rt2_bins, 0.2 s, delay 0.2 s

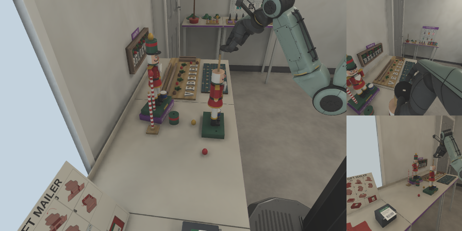R 480 -238 419, 51 -1 -86, -2 -100 0, 32, tips 21 21 133, 21 91 134, 8 54 76, -14 51 68. Base. Camera 500 655 739, 19 -77 -61, -98 -21 -3

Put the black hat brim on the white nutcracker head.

0 127 127 127 128 129 123 217 128 128 128 128 128 128 128 128 128 128 128 128 128 128 128
